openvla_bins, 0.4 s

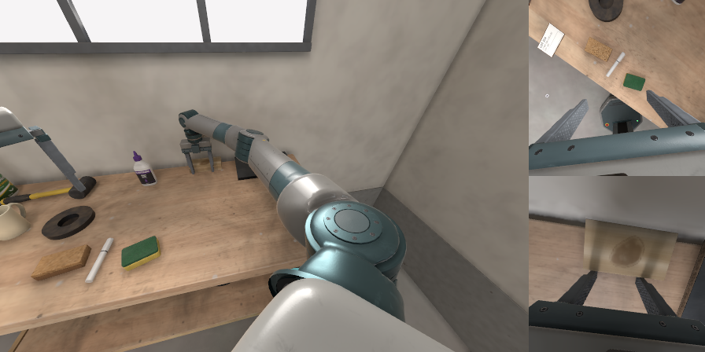R -311 -30 893, 0 80 60, 98 -13 17, 84. L -445 56 339, 0 79 61, 54 -51 67, 128. Camera 543, 0 -79 -61

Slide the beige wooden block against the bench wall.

130 126 113 128 128 127 247 128 127 130 128 128 128 255
